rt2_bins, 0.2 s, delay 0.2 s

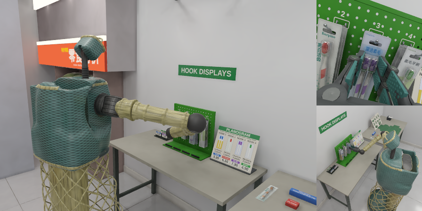R 711 -485 231, 96 -30 3, -30 -96 0, 31. Base. Camera -1027 -1177 798, 85 49 -21, 50 -86 2

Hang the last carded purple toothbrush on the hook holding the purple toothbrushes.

0 130 127 127 128 127 129 191 128 128 128
